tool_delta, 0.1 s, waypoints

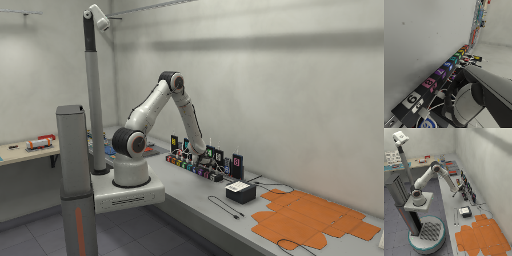R 119 685 1836, 72 53 45, -63 21 75, 0, tips 24 56 155, 27 73 157, 9 64 89, -14 60 80, -31 59 72. Base. Camera 1538, 0 24 97, 100 1 0

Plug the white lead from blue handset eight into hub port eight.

R509497487497461502500t501509496i502491495m500500500r500500500l501499501 B500500500
